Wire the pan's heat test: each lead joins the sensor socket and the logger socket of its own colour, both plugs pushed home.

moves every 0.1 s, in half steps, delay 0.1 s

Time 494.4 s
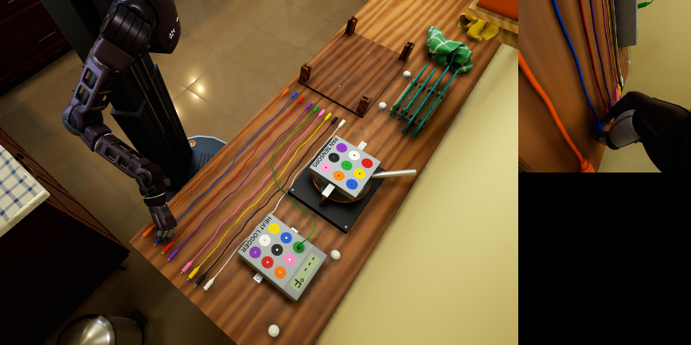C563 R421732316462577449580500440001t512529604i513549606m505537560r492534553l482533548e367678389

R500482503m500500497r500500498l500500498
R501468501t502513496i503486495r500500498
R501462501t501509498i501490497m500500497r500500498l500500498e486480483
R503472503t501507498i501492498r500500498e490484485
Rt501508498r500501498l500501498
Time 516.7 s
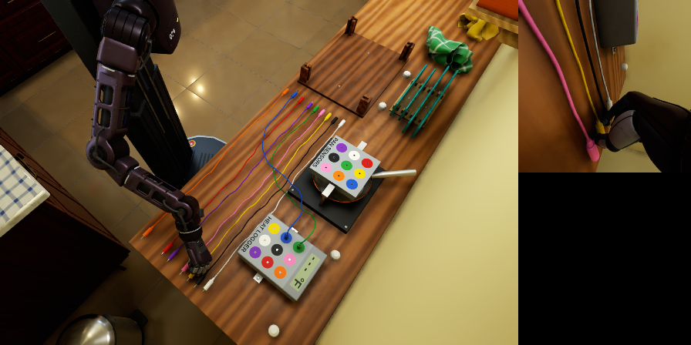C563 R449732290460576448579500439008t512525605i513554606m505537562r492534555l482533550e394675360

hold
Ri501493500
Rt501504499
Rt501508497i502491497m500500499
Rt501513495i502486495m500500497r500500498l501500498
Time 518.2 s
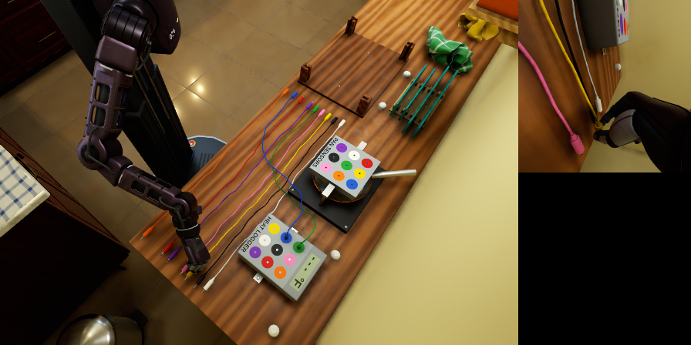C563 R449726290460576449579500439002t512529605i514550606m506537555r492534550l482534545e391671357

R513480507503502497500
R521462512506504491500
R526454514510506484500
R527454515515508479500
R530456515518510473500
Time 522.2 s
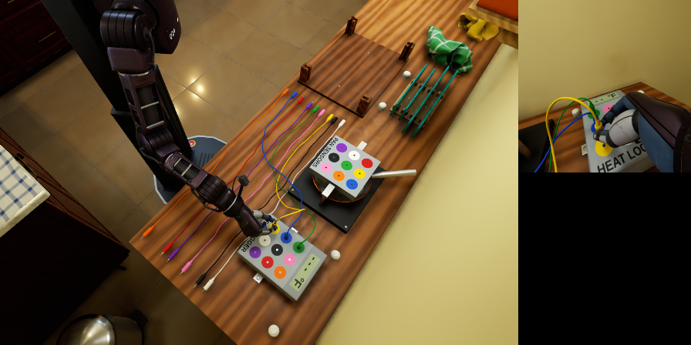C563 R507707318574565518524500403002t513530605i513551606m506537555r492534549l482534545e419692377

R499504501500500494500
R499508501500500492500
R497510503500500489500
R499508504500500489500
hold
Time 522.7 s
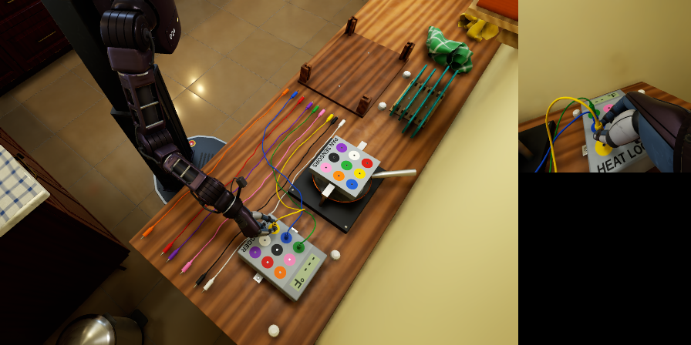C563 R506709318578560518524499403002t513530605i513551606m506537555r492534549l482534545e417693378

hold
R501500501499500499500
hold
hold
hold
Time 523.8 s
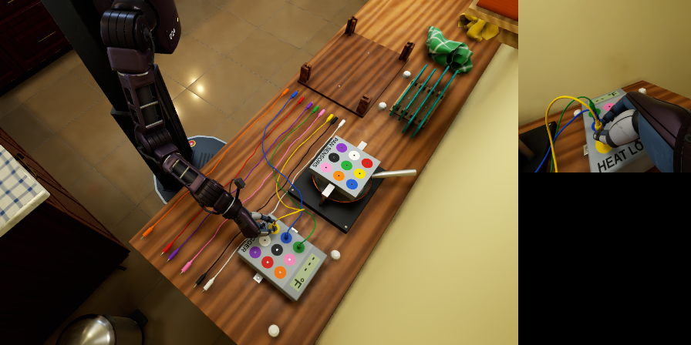C563 R507710318579559518524499403002t513530605i513551606m506537555r492534549l482534545e417693379

R500504503
R500504503
R500504503500500503500t500509497i501491497
hold
Rt500510497i502490497r499501500
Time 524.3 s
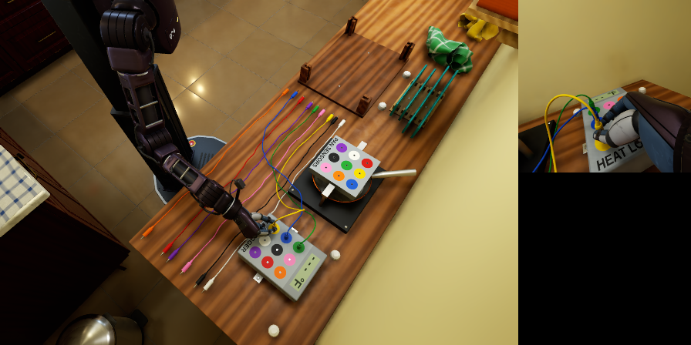C563 R506711318579559518524499403001t513530605i513551606m506537555r492534549l482534545e417693379

Rt500512496i502489496m500500499r499501499l500500499
Rt500515495i502486495
R501504501t501520492i503481492m500501498r500501498l500501499
R500506500t502522491i504479491l500501499
R501510501
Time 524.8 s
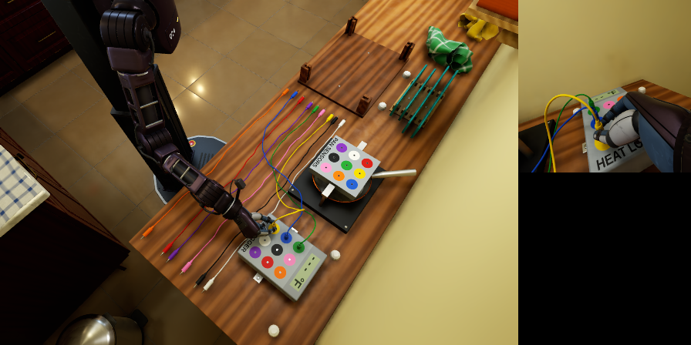C563 R506712318578559518524499403001t513530605i513550606m506538554r491536548l482535544e417693379

R500514503m500500499
R500514503t501521491
R501510501
hold
hold
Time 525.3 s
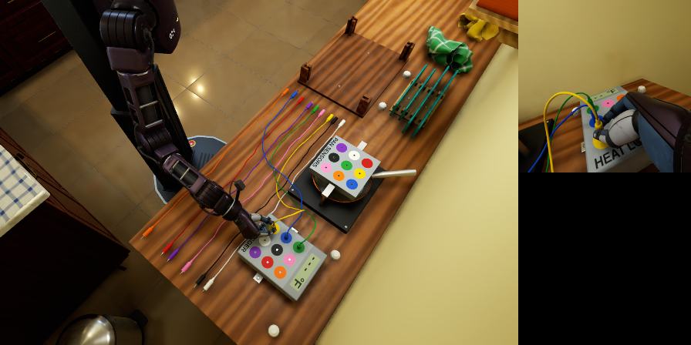C563 R506713318579559518524498403001t514531605i513550606m506538553r492536547l482535543e417693379

hold
hold
hold
R501500504
R500494503t499516494i503484494
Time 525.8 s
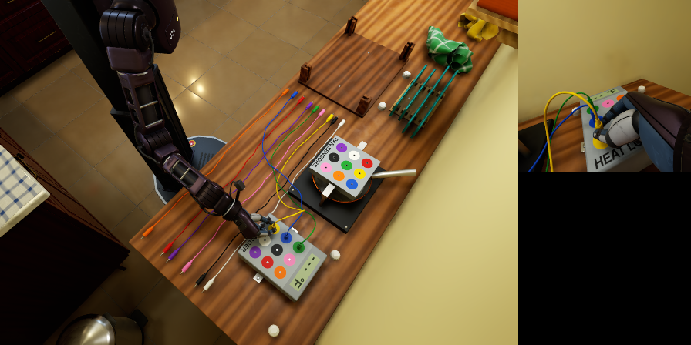C563 R506713318579559518524498403001t514531605i513550606m506538553r492536547l482535543e417693379

R500494503t500505498i501494498
Rt501499500i500501500
Rt501497500i499503500
Rt501496500i499505500
Rt501492499i500507499m500498503r500500501l500499503
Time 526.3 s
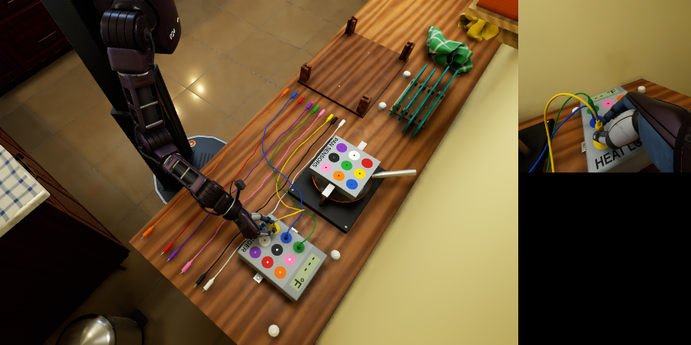C563 R506712318578559518524499403006t513527605i513553606m506538553r492536547l482535543e417693379

Rt500494500i500505500m500498504r500498505
Rt499496500i500502500m500500505l501498504
Rm500500505r500499503l500499502
R506496503499500504500m500500503r500500502
R510494504497500511500m500500502r500500502l500500501
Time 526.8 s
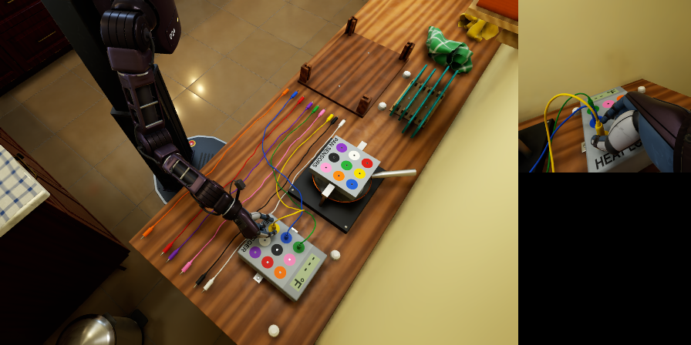C563 R506712318578560518524499403013t513522605i513558606m506536559r492534552l481533547e417693379

R513492507496500518500m500500502
R514492508495500523500r500500502l501500501
R516492510495500526500r500500502l501500501
R519492510493500530500m500500502l500500501
R519492512492500531500l500500501
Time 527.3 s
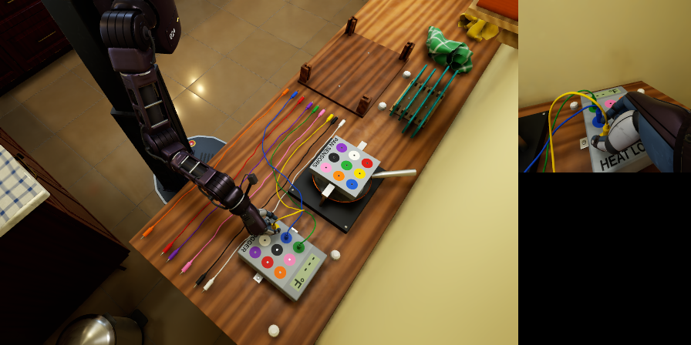C563 R510711319563576515524500403013t513521605i513558606m506536561r492534555l482533549e425692377

R517492514493500530500l500500501
R516494512495500526500
R513496512495500523500
R512496511496500518500m499501500
R512498511497500514500
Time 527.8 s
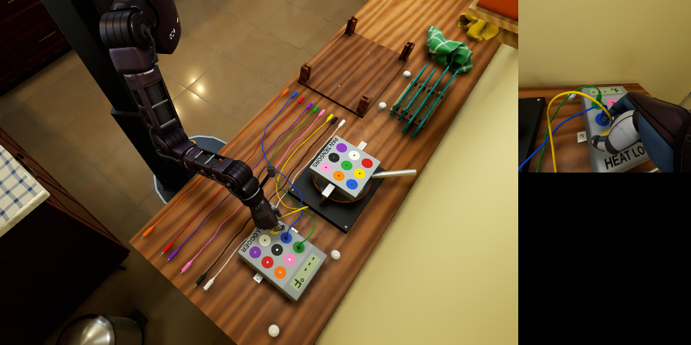C563 R513710321544589511523500403013t513521605i513557606m506537563r492534555l482533550e432689375

R510504510
R507512507
R503520503
R499526501m500499500
R497534500
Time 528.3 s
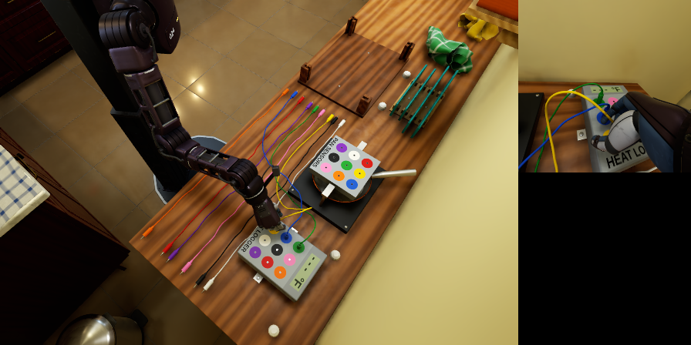C563 R513712322542590509523499403013t513521605i513557606m505537559r492534555l482533550e433689375

R496542499m500499503
R497544500m500499505
R500542503
R503538506504500501500m500500506
R502532510m500500507
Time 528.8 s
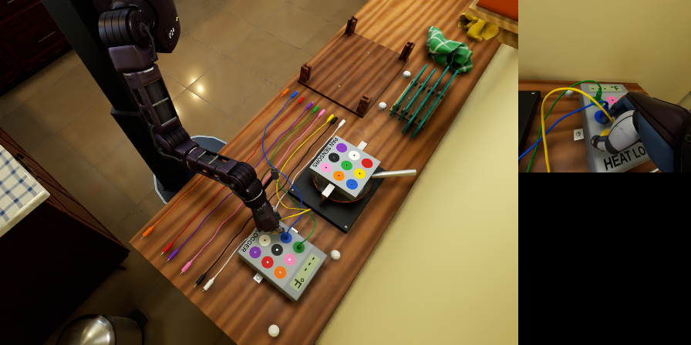C563 R513714320541591508523498403013t513521605i513557606m505536555r492534555l482533550e433689375

Rm500501509
hold
Rm500501510
hold
R503530508m499501511
R502512507m499501511
R500492506m499502512
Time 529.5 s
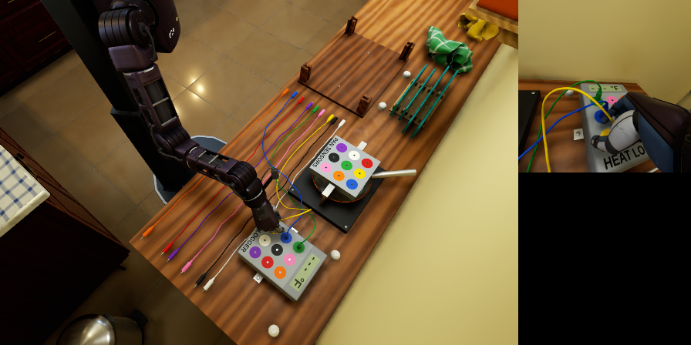C563 R512713321541591509523499403013t513521605i513557606m505536560r492534555l482533550e433689375

R493478496501498501500m500503512
R481468485497496503500
R464468482493492510500m500502508
R453478485488488519500m500500499
R446490487485484524500m500497494
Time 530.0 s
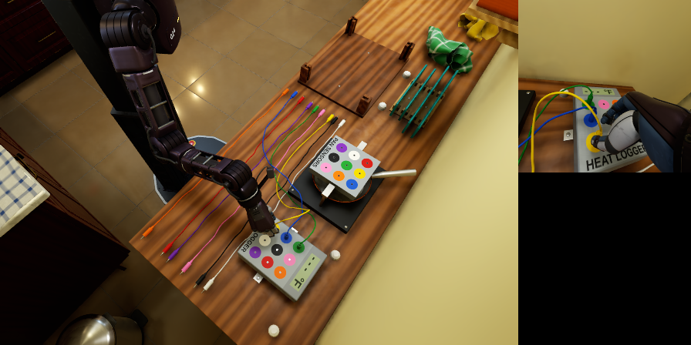C563 R505707317532594506528497404014t513521605i513557606m505539573r492534555l482533550e428687370

R440500487483482526500t500501500i500498500m500498490
R438506487482482527500t500506499i501493499r500500499
R438510487482482527500t500501500i500498500r500499500e443484476
R438512487482482527500t500506499i500494499m500500498r500500499
R438514487482482527500t500499500i500502500r500500501
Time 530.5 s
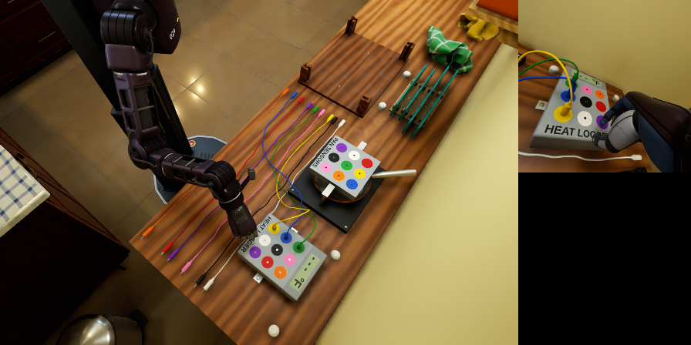C563 R488709312508599494545491411008t513525604i513553605m505537563r492533555l482533550e414684364

R440514487482484527500
R440514487482484527500i500503500
R440516487484482529500t500499500
R440518487481482529500
R440518487481484529500
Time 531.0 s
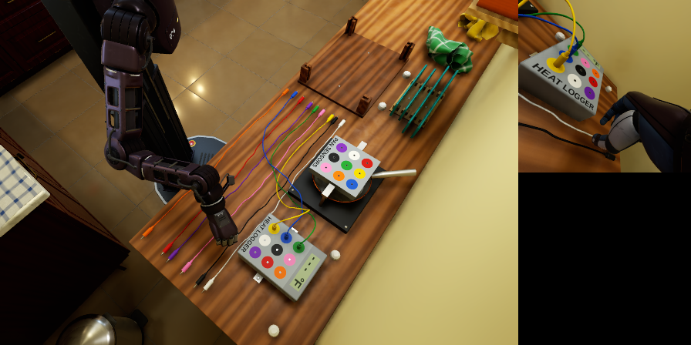C563 R471713308485596477561490422009t513524604i513554605m505537562r492534556l482533550e401680362

R439518486482484527500
R440518484482482527500
R442520483482482527500
R445522483483484526500
R447522483485486524500
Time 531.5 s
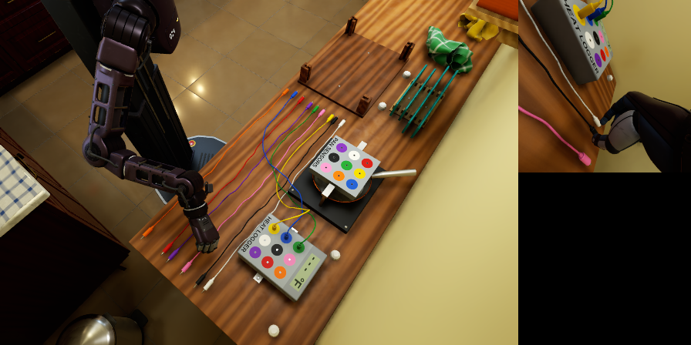C563 R455718302468585458575495434009t513524604i513554605m505537562r492534556l482533550e389675362

R452520481486486523500
R459520480489490517500e479482496
R467518479493494510500
R477516481
R490508487
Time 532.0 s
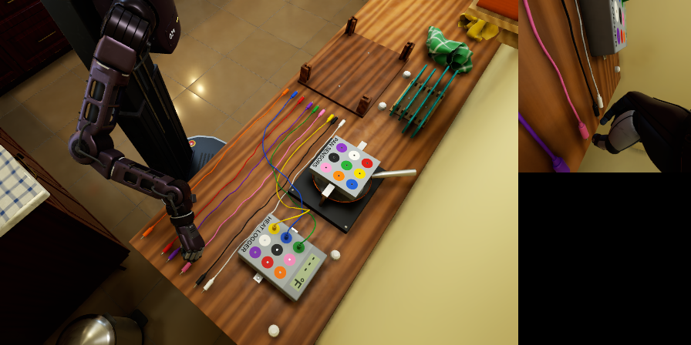C563 R444723296461577449580500440009t513524604i513554605m505537562r492534556l482533550e384671361

hold
hold
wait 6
R503500503
hold
hold
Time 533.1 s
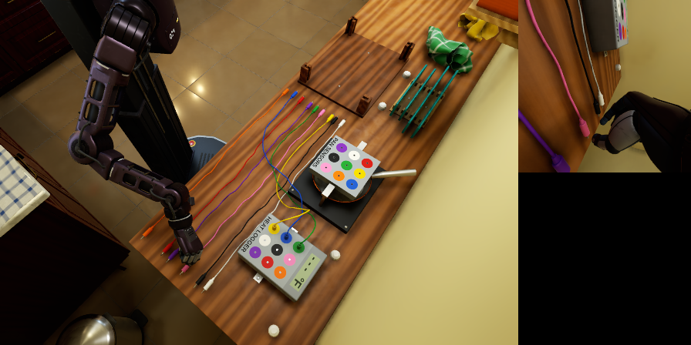C563 R444724296461577449580500440009t513524604i513554605m505537562r492534556l482533550e384671361

hold
R500516497
R498532493499502499500
R497534494
R499528499
R501522501
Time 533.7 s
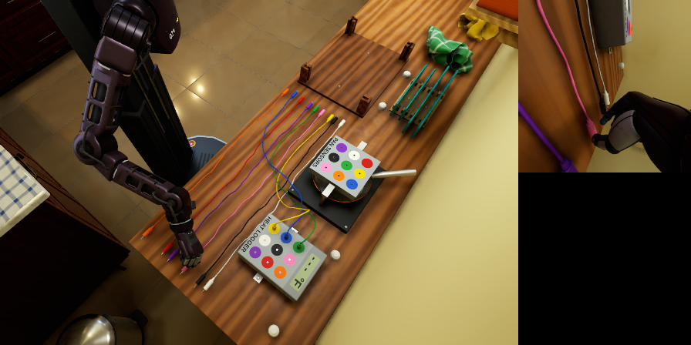C563 R443729294461577449579500439009t513524604i513554605m505537562r492534556l482533550e386674363

R501516501
R501508501
hold
Rt500501500
Rt500505499i500495499m500500499r500500499
Rt501506499m500500497r500500497l500500498
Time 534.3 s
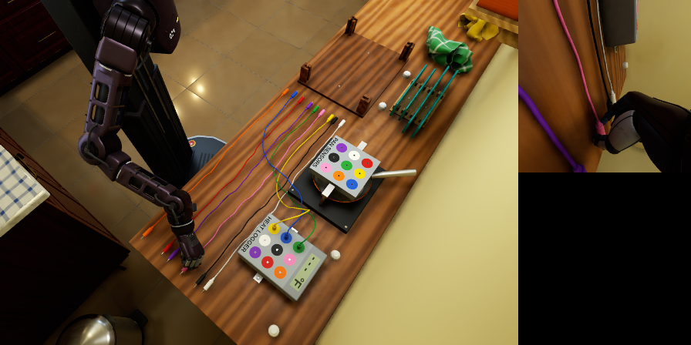C563 R443732294461577449579499439009t512524604i513554605m505537562r492534556l482533550e387675363

R500496503
R500488503i501497499m500500497l501500498
R501474501t500503499m500500497r500500498l501501498
R501462501r500500498
R501464501m500500497r500500498l500500498
